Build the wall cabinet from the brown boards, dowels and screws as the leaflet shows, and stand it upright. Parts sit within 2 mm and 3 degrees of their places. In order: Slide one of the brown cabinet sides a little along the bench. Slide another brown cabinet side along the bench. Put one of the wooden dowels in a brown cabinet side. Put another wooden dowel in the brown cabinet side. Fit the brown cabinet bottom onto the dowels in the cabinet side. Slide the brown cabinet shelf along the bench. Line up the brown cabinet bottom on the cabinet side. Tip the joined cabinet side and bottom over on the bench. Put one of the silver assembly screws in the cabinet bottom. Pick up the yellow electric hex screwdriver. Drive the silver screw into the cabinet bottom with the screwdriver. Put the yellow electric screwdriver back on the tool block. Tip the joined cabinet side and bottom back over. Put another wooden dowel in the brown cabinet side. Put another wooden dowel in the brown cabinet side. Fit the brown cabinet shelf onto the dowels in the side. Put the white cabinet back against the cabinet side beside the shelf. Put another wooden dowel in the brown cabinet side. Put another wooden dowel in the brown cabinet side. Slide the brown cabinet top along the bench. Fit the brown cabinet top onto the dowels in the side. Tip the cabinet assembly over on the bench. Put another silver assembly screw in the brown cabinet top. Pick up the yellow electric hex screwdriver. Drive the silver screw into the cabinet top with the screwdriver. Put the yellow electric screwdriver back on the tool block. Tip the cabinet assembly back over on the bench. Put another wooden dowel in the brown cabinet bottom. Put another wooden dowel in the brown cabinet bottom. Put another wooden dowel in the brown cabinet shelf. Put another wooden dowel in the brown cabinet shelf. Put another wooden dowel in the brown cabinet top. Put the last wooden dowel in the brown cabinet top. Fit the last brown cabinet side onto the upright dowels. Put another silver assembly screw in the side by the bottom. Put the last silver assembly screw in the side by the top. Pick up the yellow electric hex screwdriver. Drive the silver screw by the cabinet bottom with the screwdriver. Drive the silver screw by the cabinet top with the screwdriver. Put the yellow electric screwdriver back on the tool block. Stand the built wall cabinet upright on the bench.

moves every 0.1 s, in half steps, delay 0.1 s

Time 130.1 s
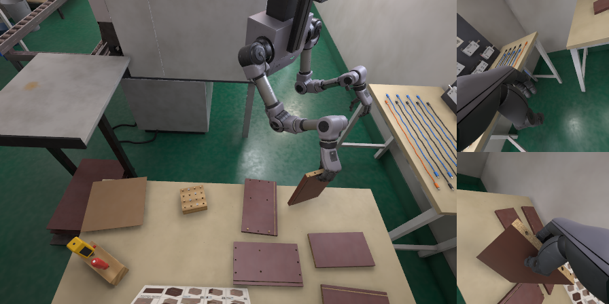C553 R607704381481598491543500410011t515531624i521557625m505557625r488556621l470556609e569705461 L691724507499600500430500571044t515483624i523424625m505424625r487424622l466423610e619723564

Rl496499500 B458450548
Rl495500500 B456448550
Rl495500500 B455446552
Rl496499500 B454445553
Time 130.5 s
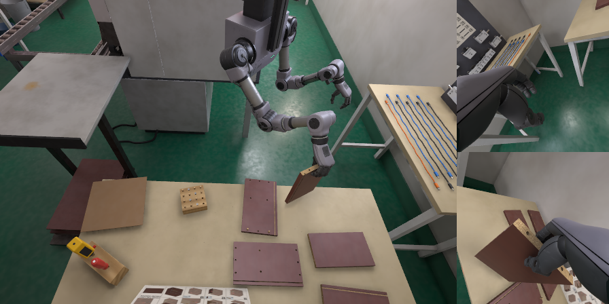C553 R602704387483598488556500417011t515531624i521557625m505557625r488556621l470556609e552705460 L667724524499600499420500560044t515483624i523424625m505424625r487424622l466423610e587723570

B453444554
B452443555
B453443554
B453442555
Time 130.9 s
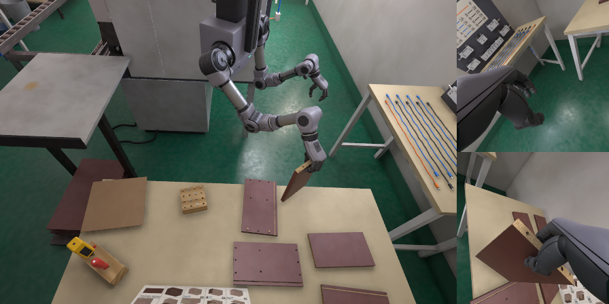C553 R594705393485598486569500427011t515531624i521557625m505557625r488556621l470556609e534705456 L636725538499600499412499547044t515483624i523424625m505424625r487424622l466423610e550723571

B451441556
B451442556
B451442556
B452441556
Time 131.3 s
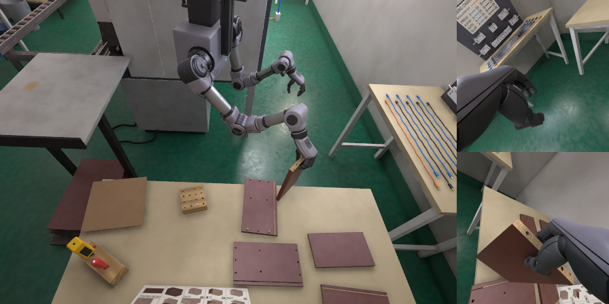C553 R587704397487598484580500440011t515531624i521557625m505557625r488556621l470556609e516705449 L604724547499600499405500531044t515483624i523424625m505424625r487424622l466423610e512723565

B453443554
B453444554
B454445553
B454445553
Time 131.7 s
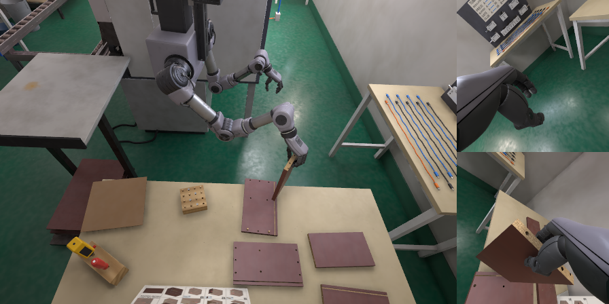C553 R578704399490598482589500454011t515531624i521557625m505557625r488556621l470556609e500705440 L570724550499600499401500515044t515483624i523424625m505424625r487424622l466423610e478723553

Rl500498500 B456447551
B457449549
B459451547
B461454545
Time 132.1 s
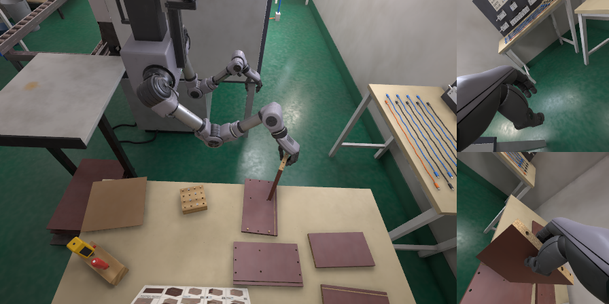C553 R570704400493598480595500468011t515531624i521557625m505557625r488556621l470556609e487705429 L539725548500600499400500500044t515483624i523424625m505424625r487424622l466423610e448723538

B462455544
B464457541
Rl500498499 B466460539
B468463536
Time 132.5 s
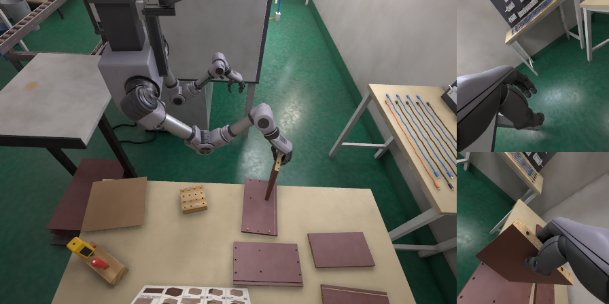C553 R563704401496598480598500480011t515531624i521557625m505557625r488556621l470555609e477705418 L514725544500600499401500487044t515483624i523424625m505424625r487424622l466423610e425723522

B471467533
Rl499499500 B473469530
B476472527
B478476524
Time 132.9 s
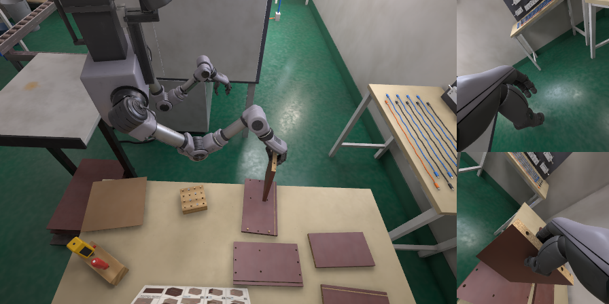C553 R558704400498598479599500490011t515531624i521557625m505557625r488556621l470555609e471705410 L495725538500600499402500478044t515483624i523424625m505424625r487424622l466423610e410723508

B481479521
B484483517
B488486514
B491489511
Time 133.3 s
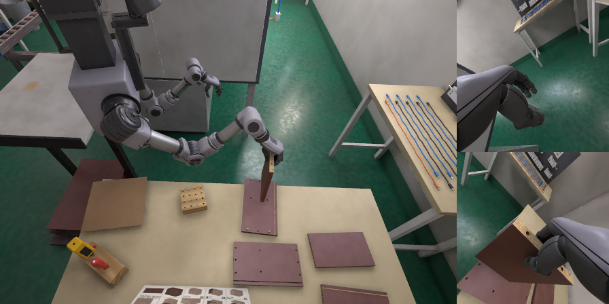C553 R555704400499598479600500495011t515531624i521557625m505557625r488556621l470555609e468705405 L484725533500600499404500472044t515483624i523424625m505424625r487424622l466423610e401723499

B493492507
B496496504
hold
hold
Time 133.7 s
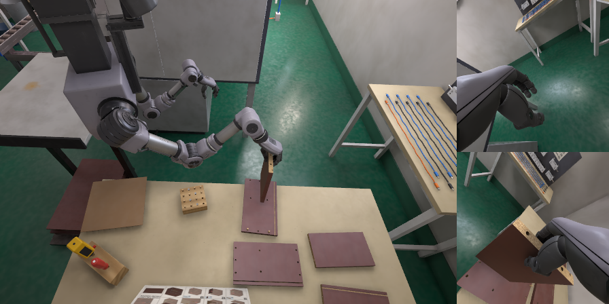C553 R554704399499598479600500497011t515531624i521557625m505557625r488556621l470555609e467705403 L480725531500600499405499470044t515483624i523424625m505424625r487424622l466423610e399723496

hold
hold
hold
B499496502
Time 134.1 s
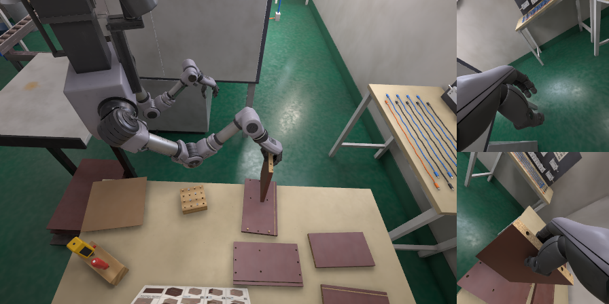C553 R554704399499598479600500497011t515531624i521557625m505557625r488556621l470555609e467705403 L480725532500600499405499470044t515483624i523424625m505424625r487424622l466423610e399723497

Rt509554464l499498499 B498486508
B496476513
B496474514
Rr500493497l499499500 B497484508
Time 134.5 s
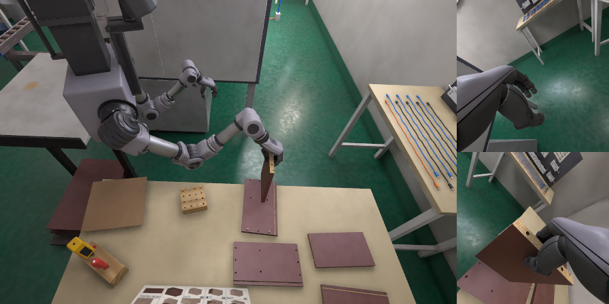C553 R556704397500598479600500500011t515531624i521557625m505557625r488556621l470555608e469705397 L479724527500600499405499468044t515483624i523424625m505424625r487424622l466423610e398723489

Rl499500500
hold
Rl499499500
hold
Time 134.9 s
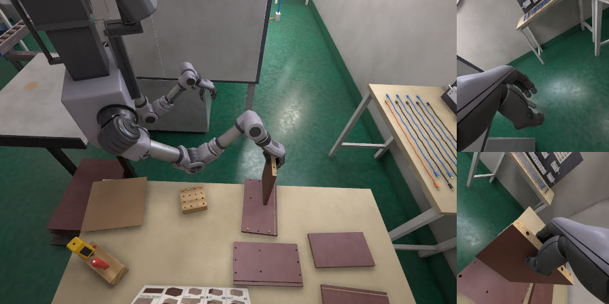C553 R556704396500598480600500501011t515531624i521557625m505557625r488556621l470556608e469705397 L478724526500600499406500467044t515483624i523424625m505424625r487424622l466423610e398723488

hold
hold
Rl499498500
Rl499498500
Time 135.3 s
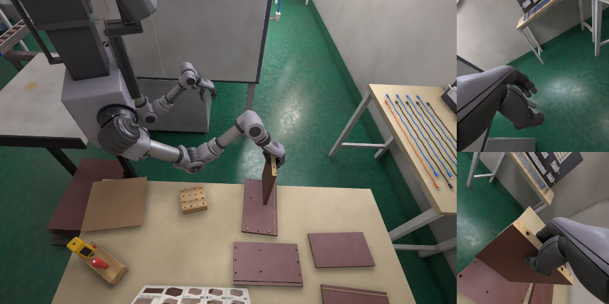C553 R556704396500598479600500501011t515531624i521557625m505557625r488556621l470556609e469705397 L478724526500600499406499467044t515483624i523424625m505424625r487424622l466423610e398723488

Rl499498499
Rl499498499
R499494492500492500500l499498500
R495492481500482500500l499499500
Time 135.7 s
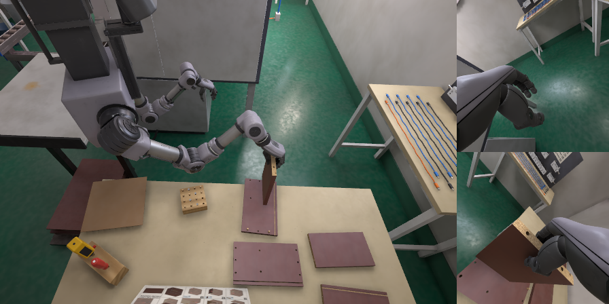C553 R556704396500598479600500502011t515531624i521557625m505557625r488556621l470555608e469705395 L478724525500600499406499467044t515483624i523424625m505424625r487424622l466423610e398723488

R494492469500474500500l499499500
R492492462502468501500l499498499
R491490461502466501500l499498499
R491488461499466502500l499498500
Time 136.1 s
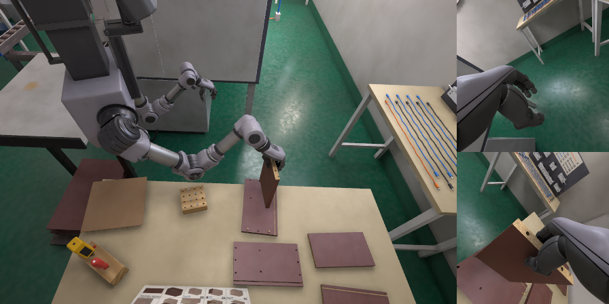C553 R555703389504598481598500522011t515531624i521557625m505557625r488556621l470555608e470708382 L478724525500600499406499467044t515483624i523424625m505424625r487424622l466423610e398723488

R494488461499466502500l499499500
R492490460502464501500l499499500
R492490460502466501500l499498499
R492490460502466501500l499498499
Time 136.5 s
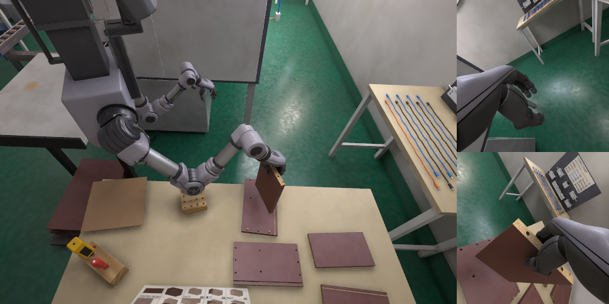C553 R553702381508598482588501547011t515531624i521557625m505557625r488556621l470555609e471707362 L478724525500600499406499467044t515483624i523424625m505424625r487424622l466423610e398723488

R492490460502466501500l499499500
R492490460502464501500l499499500
R492490460502464501500l499499500
R492488460502466501500t508553464l499498500
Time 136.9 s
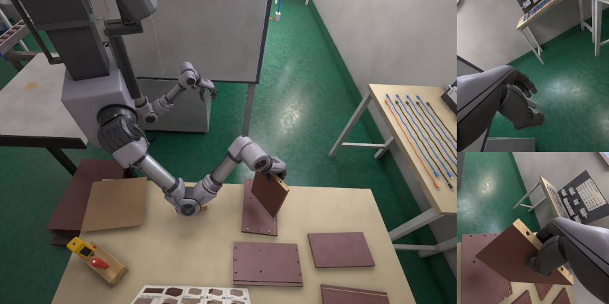C553 R551701373511598485573502568011t515531624i521557625m505557625r488556621l470555609e469700338 L478724525500600499406499467044t515483624i523424625m505424625r487424622l466423610e398723488

R492488460502466501500m500484492l499498500
R493490458502464501500l499498499
R493490458502466501500l499497499
R492490460503468500500m500484491l499498499
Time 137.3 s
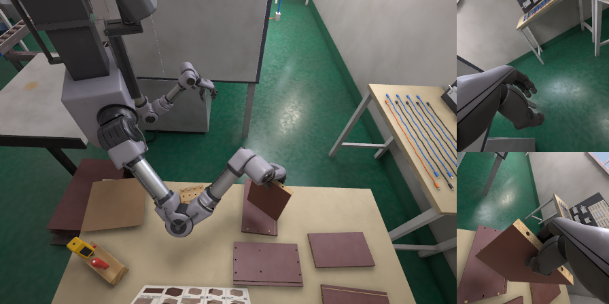C553 R549699364514598489553502585011t515531624i521557625m505557625r488556621l470555609e466688319 L478724525500600499406499467044t515483624i523424625m505424625r487424622l466423610e398723488

R492490460503466500500l498499500
R493490458502466501500l498499500
R495490459502466501500l498498500
R494490461502466501500l499498499
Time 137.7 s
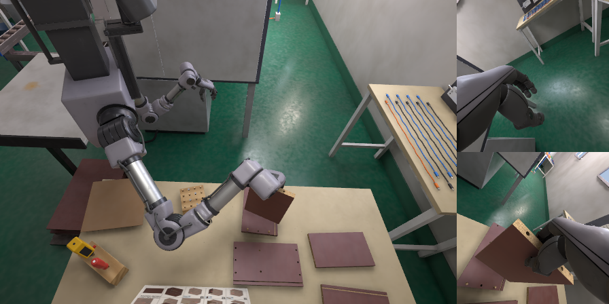C553 R547697356516599494530501596011t515531624i521557625m505557625r488556621l470556609e464676308 L478725525500600499406499467044t515483624i523424625m505424625r487424622l466423610e398723488

R492494460500466500500l499498499
R494500461500468500500l498498499
R494516469499478502500l498499500
R497530482499490502500l498499500
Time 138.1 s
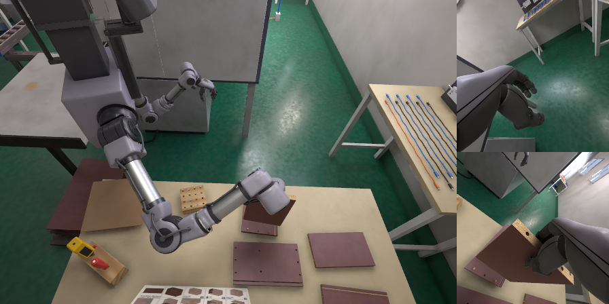C553 R545698347516599498506501600011t515531624i521557625m505557625r488556621l470556608e464672306 L478725525500600499406499467044t515483624i523424625m505424625r487424622l466423610e398723488

R499532492l498499500
R500524494500500500500l498498500
R501512496l498498500
R501502498l498498500
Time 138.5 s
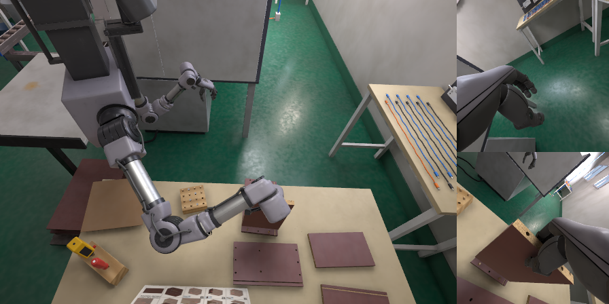C553 R545704346516599499503501600011t515531624i521557625m505557625r488556621l470556609e463673306 L478724526500600499406499467044t515483624i523424625m505424625r487424622l466423610e398723488

Rl498497499
Rl498497499
Rl498498499
Ri497466480l498499500
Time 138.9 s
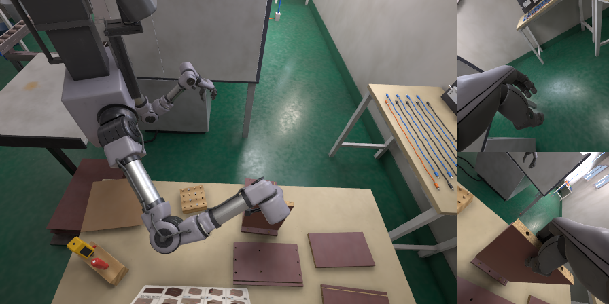C553 R545705346516599499503501600011t515531624i521557625m505557625r488556621l470555608e463674307 L478724525500600499406499467044t515483624i523424625m505424625r487424622l466423610e398723488

Rt509553465l498499500
Rl498499500
Rl498498500
R498498493501500498500l498498500
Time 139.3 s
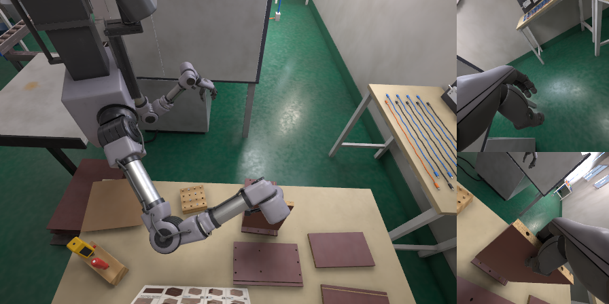C553 R545705346516599499504501600011t515531624i521557625m505557625r488556621l470556609e463674307 L478724525500600499406499467044t515483624i523424625m505424625r487424622l466423610e398723488

R497500487l498498499
R496502483500502497500l498498499
R496502483l498498500
R496500489500502497500m500483491l498499500
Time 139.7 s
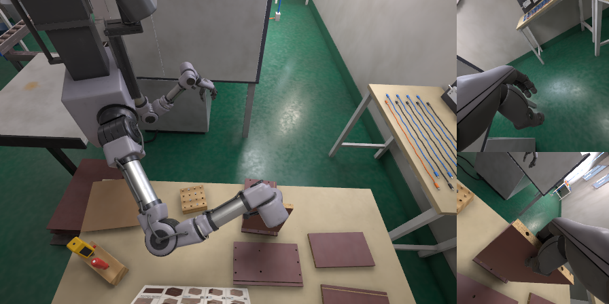C553 R544706343517599499504501600011t515531624i521557625m505557625r488556621l470556608e460670303 L478724525500600499406499467044t515483624i523424625m505424625r487424622l466423610e398723488

Rl498499500
Rl498498499
Rl498498500
Rl498499500
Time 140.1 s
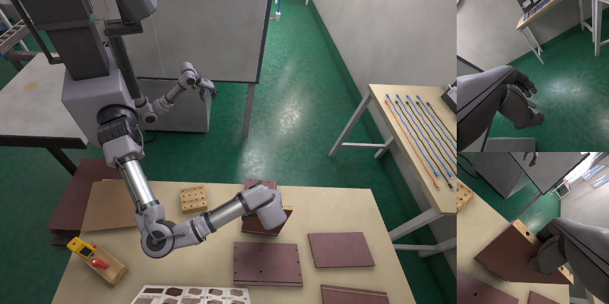C553 R544706342518598499505500600011t515531624i521557625m505557625r488556621l470556608e459668302 L478724526500600499406499467044t515483624i523424625m505424625r487424622l466423610e398723488

Rl498499500
Rl498498499
Rl498498499
R503498500502498501500l498499500
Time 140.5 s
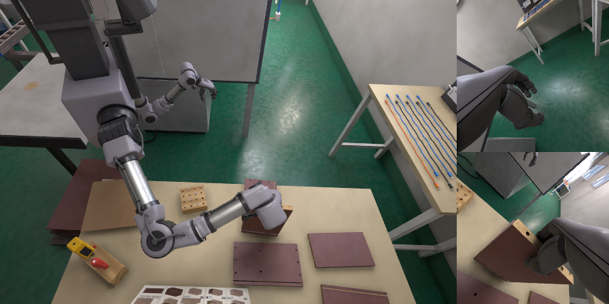C553 R544706342518598499505500600011t515531624i521557625m505557625r488556621l470556608e459668302 L478724525500600499406499467044t515483624i523424625m505424625r487424622l466423610e398723488

R503500500l498500500
R501500498l498499500
R500500500l498499500
R500502500l498499500
